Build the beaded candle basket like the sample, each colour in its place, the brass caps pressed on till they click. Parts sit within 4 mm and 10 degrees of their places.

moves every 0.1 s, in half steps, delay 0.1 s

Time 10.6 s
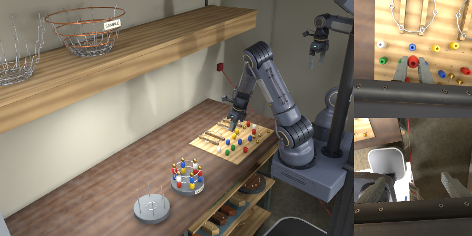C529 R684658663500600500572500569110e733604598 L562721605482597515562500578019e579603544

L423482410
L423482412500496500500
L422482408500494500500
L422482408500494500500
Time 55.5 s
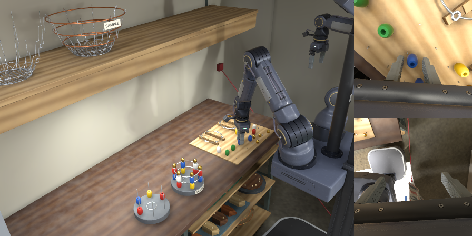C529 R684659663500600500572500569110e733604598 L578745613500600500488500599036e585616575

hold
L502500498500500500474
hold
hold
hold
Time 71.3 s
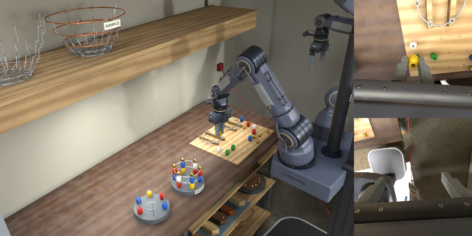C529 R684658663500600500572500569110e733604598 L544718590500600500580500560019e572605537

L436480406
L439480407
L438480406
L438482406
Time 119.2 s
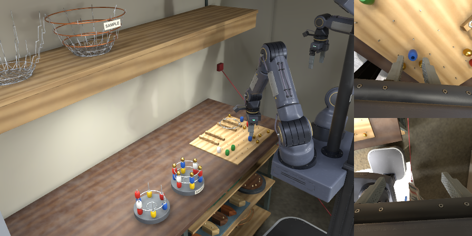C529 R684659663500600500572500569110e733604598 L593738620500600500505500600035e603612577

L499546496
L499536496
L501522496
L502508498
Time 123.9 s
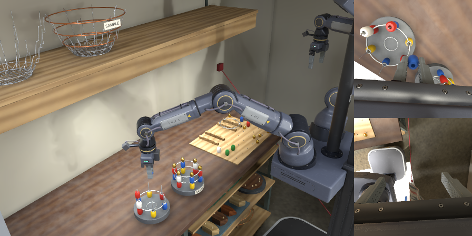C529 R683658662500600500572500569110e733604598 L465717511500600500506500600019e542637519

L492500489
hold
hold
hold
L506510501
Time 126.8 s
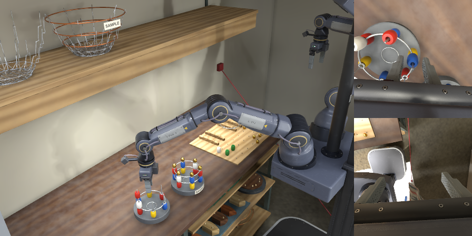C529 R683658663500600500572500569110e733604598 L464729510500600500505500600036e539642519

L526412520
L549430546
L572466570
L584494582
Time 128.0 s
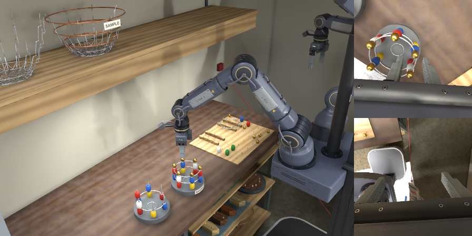C529 R684658663500600500572500569110e733604598 L504716552500600500505500600036e567608533

L584516582
L581524579
L581532579
L581538579
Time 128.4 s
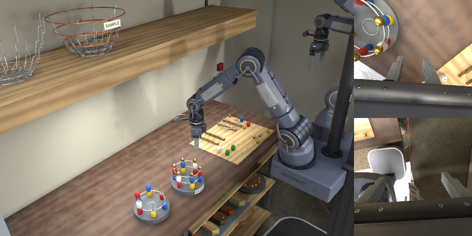C529 R684658663500600500572500569110e733604598 L521720569500600500505500600036e573606540

L579538579
L579540579
L577540576
L566542563
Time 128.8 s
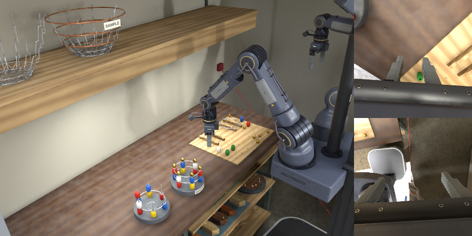C529 R684658663500600500572500569110e733604598 L537727586500600499505501600036e576608552

L554542551
L534536528
L517526513
L507516503
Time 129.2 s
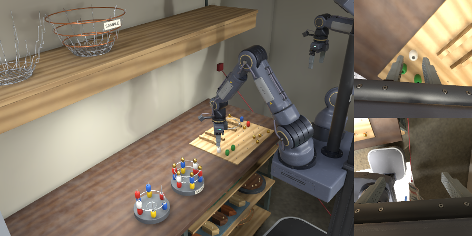C529 R684659663500600500572500569110e733604598 L547735595500600499505501600036e578611561

hold
hold
L499500496
hold
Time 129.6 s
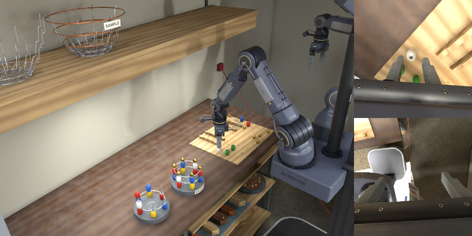C529 R684658663500600500572500569110e733604598 L547736596500600500505500600036e577611562

hold
L499500496
L497500496
L497502496
hold
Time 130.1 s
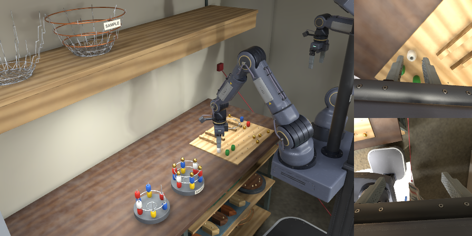C529 R684658663500600500572500569110e733604598 L547736596500600500505500600036e577612561

hold
hold
L505520495
L509540492
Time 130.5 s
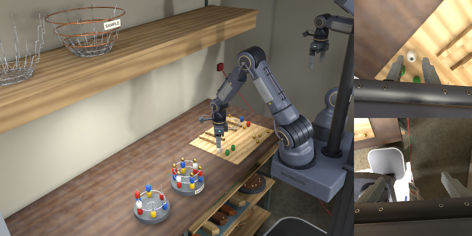C529 R684658663500600500572500569110e733604598 L547738596500600500505500600036e577612562

L507546493
L504538497
L502522498
hold
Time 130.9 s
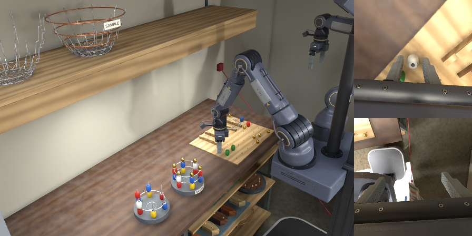C529 R684659663500600500572500569110e733604598 L547745595500600500505500600036e574617566

hold
L502500498500500500474
hold
hold
hold
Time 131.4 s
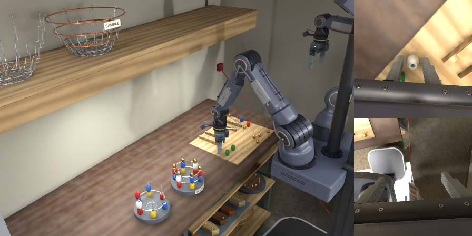C529 R684659663500600500572500569110e733604598 L548745595500600500505500600023e574617566

hold
hold
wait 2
L502484498
L499462496
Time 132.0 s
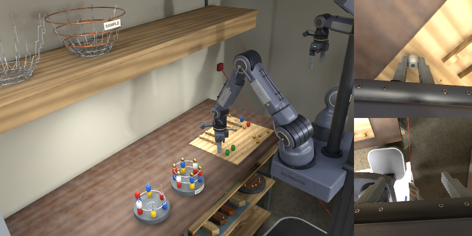C529 R684659663500600500572500569110e733604598 L548743595500600500505500600020e574616565

L494432489
L484416477
L467418453
L449432434
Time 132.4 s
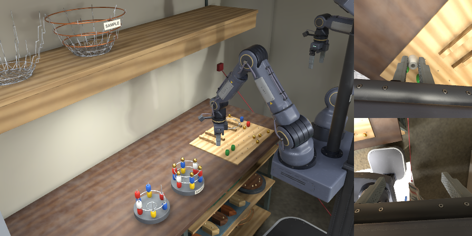C529 R684659663500600500572500569110e733604598 L543727589500600500506500600020e578607554

L439448420
L436456416
L436460414
L438460416
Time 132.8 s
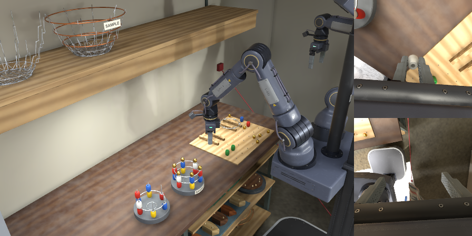C529 R684658663500600500572500569110e733604598 L531718574500600500505500600020e577603539

L436464416
L436470414
L433480412
L435492412
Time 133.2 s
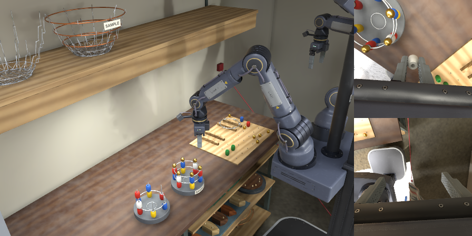C529 R684658663500600500572500569110e733604598 L517712557500600500506500600020e575603530

L431502409
L433510411
L433512412
L433512411
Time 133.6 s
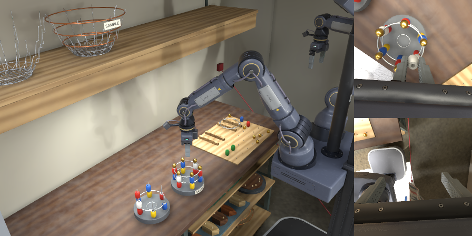C529 R684658663500600500572500569110e733604598 L503713538501600500505500600020e567607527

L433512412
L433512412
L435512412
L435512412
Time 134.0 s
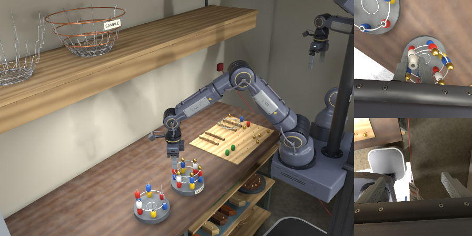C529 R684658663500600500572500569110e733604598 L489715520501600500505500600020e557616523

L444512425
L454510439
L472506458
L483502473
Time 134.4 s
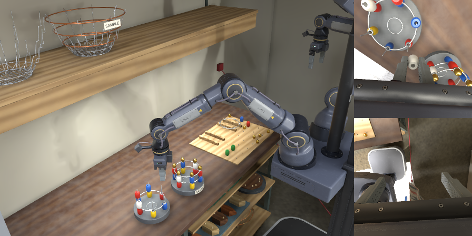C529 R683658663500600500572500569110e733604598 L478717507501600500505500600020e550624518

hold
L501502496
hold
hold
hold
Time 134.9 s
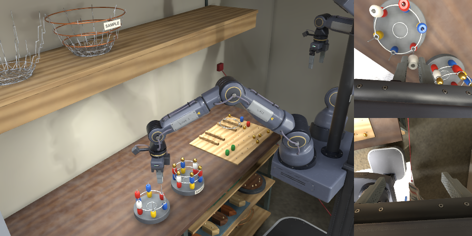C529 R683658663500600500572500569110e733604598 L477717506500600500505500600020e549625518

hold
L504500501
L506500501
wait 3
L502510500
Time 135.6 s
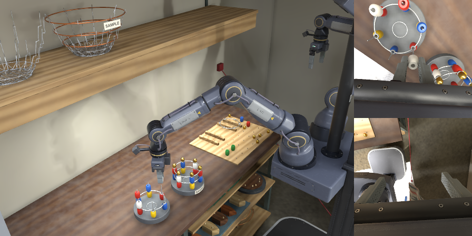C529 R683658663500600500572500569110e733604598 L478717506500600500505500600020e549625518

L502522500
L504534499
L504540499
L504548499
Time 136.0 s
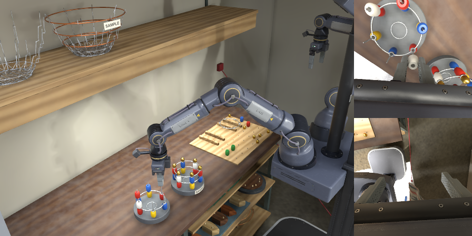C529 R683658663500600500572500569110e733604598 L478723506500600500505500600020e548628518

L504550499
L502540500
L502526500500500500516
L504514497
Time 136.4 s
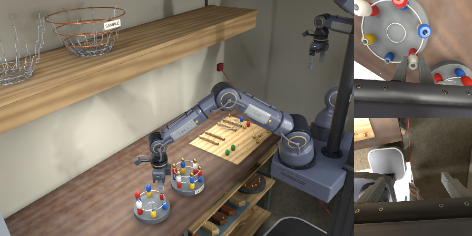C529 R683658663500600500572500569110e733604598 L477731506500600500505500600020e545632518

hold
hold
L502500500
hold
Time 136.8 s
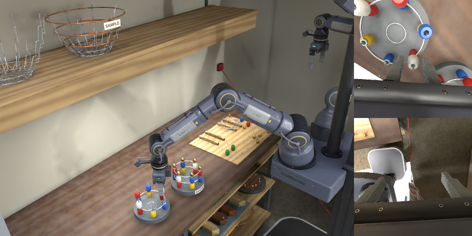C529 R683658663500600500572500569110e733604598 L477732506500600500505500600036e545632518

hold
hold
L504480499
L504458501
L512428508
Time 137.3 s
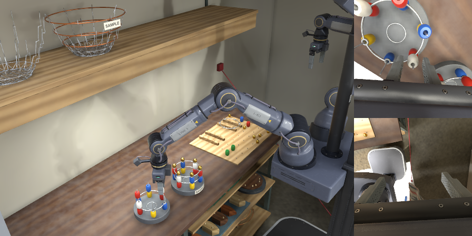C529 R683658663500600500572500569110e733604598 L478728506501600500506500600036e546630518

L522414522
L543432549
L563466576
L575492590500500500500
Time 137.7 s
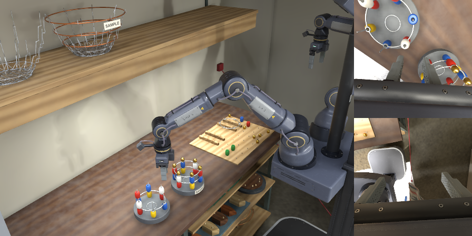C529 R684658663500600500572500569110e733604598 L485715516500600500505500600036e555618521

L576502592
L575504590e532472543
L575504590
L576504592
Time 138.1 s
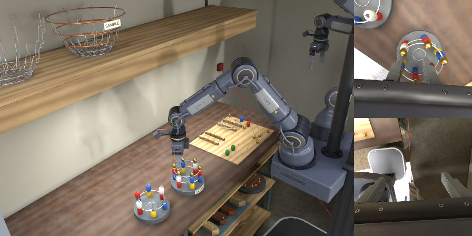C529 R684658663500600500572500569110e733604598 L500715535500600500505500600036e565609527

L575504590
L573504590
L573504590
L573508590
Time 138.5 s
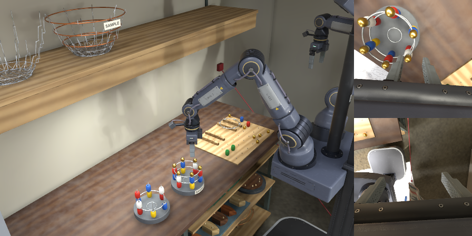C529 R684658663500600500572500569110e733604598 L515716554500600499505501600036e572605532

L575510590
L577512590
L575514590
L573516588
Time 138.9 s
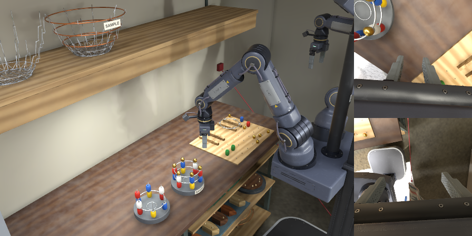C529 R684658663500600500572500569110e733604598 L531718573500600499505501600036e577603540

L573516588
L575514590
L575514590
L573516590
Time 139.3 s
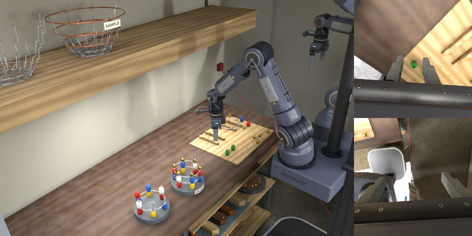C529 R684658663500600500572500569110e733604598 L547722595500600499505501600036e582604551

L573516588
L573516588
L573514590
L575516590
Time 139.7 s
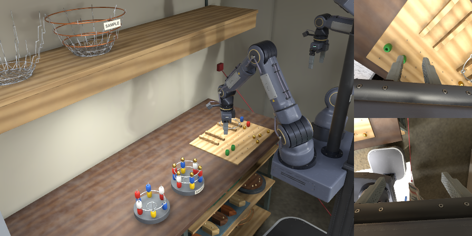C529 R684659663500600500572500569110e733604598 L562725614500600499505501600036e589607564

L573516588
L575516590
L575514590
L573514586
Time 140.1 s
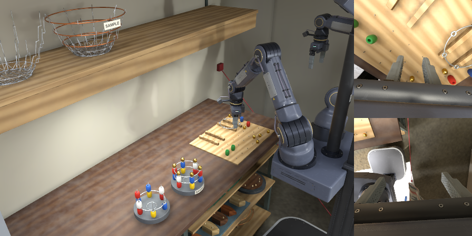C529 R684659663500600500572500569110e733604598 L576727630500600499505501600036e598613577

L573516586
L571516589
L568518585
L563524576
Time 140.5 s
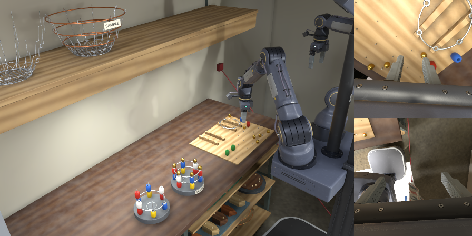C529 R684659663500600500572500569110e733604598 L592731651500600499505501600036e607622588

L551526558
L531526535
L515522518
L505516503
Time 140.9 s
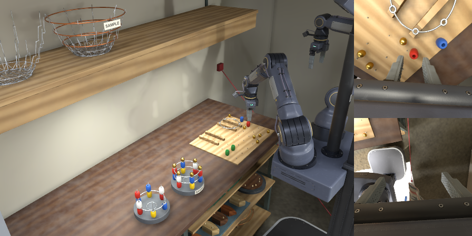C529 R684659663500600500572500569110e733604598 L598736658500600499505501600036e611630594

hold
hold
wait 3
L499500494
L497500494
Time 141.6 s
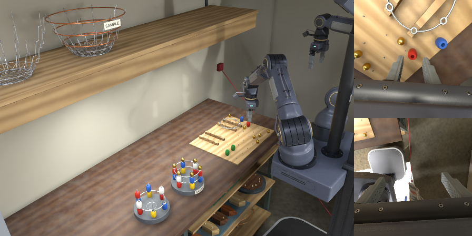C529 R684659663500600500572500569110e733604598 L598736659500600500505500600036e611630594

L497500494
hold
hold
hold
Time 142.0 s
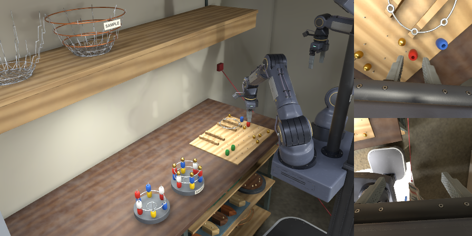C529 R684659663500600500572500569110e733604598 L597736658500600500505500600036e611630594

L501520496
L501540496
L501546496
L500536498
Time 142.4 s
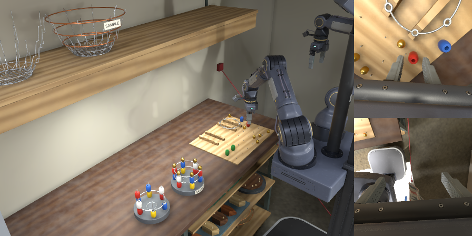C529 R684659663500600500572500569110e733604598 L598742658500600500505500600036e610633596

L499522496
hold
hold
L502500498502500500474
hold
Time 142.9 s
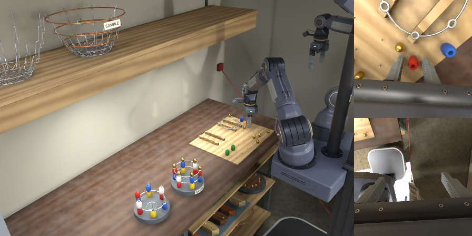C529 R684659663500600500572500569110e733604598 L597745658500600500505500600036e610635597

hold
hold
hold
hold
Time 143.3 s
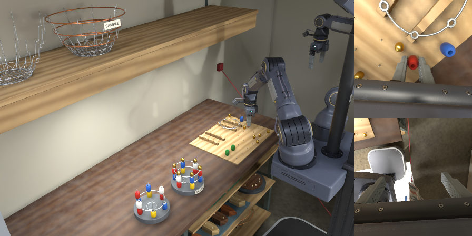C529 R684659663500600500572500569110e733604598 L598745658500600500505500600020e610635597

hold
hold
L501482496
L499460494
L491432483
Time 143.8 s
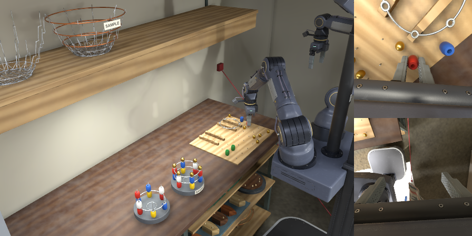C529 R684659663500600500572500569110e733604598 L598741658500600501505499600020e610632596

L480418467
L461428440
L445454419498500500500
L436476406
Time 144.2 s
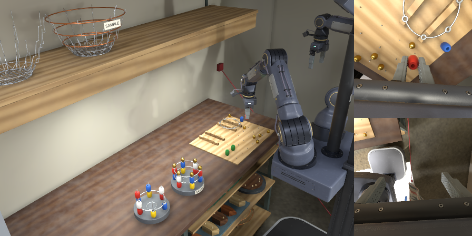C529 R684659663500600500572500569110e733604598 L590728648500600501505499600020e607619586

L434482404
L435484402
L435484402
L434484402
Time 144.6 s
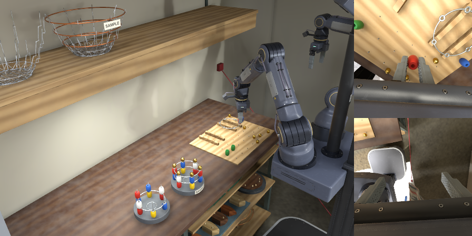C529 R684659663500600500572500569110e733604598 L577724628500600500505500600020e599610573

L436484406
L436484404
L436484404
L434486404
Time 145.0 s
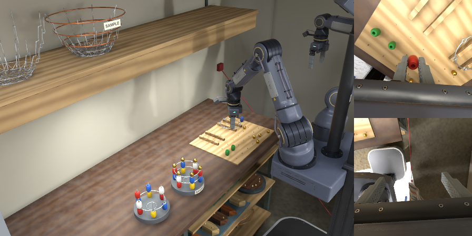C529 R684659663500600500572500569110e733604598 L563720609500600500505500600020e591604560

L434486404
L436484406
L436484404
L435484402
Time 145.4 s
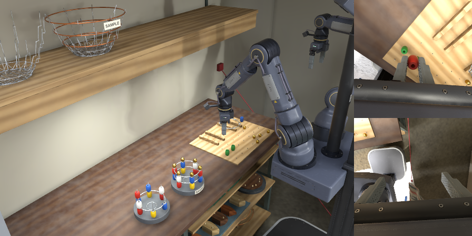C529 R684659663500600500572500569110e733604598 L548717587500600500505500600020e585601546

L436484404
L436484406
L434484406
L434484404
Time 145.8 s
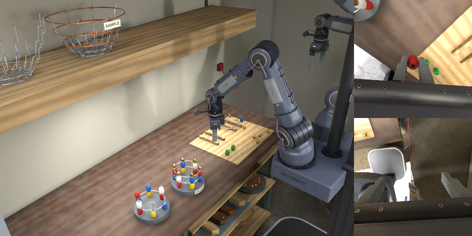C529 R684658663500600500572500569110e733604598 L536713571500600500505500600020e582600534

L436486404
L436490404
L438496406
L436502406
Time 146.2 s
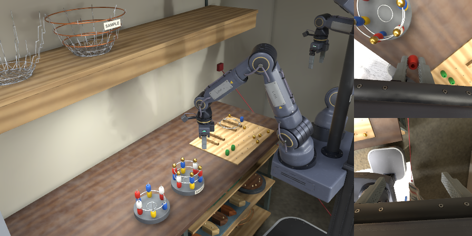C529 R684658663500600500572500569110e733604598 L522711551500600500505500600020e579600526

L436508404
L436510404
L436510406
L436512404
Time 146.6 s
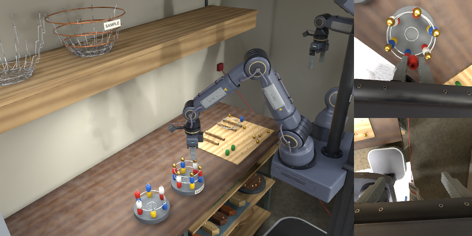C529 R684658663500600500572500569110e733604598 L507713529501600500505500600020e571605523

L434512404
L436512406
L436510404
L436510406
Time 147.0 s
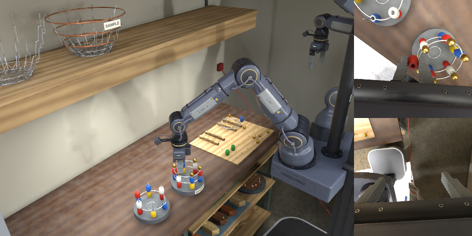C529 R684658663500600500572500569110e733604598 L495715512501600500505500600020e561612520

L439510407
L444512417
L455510431
L471506454
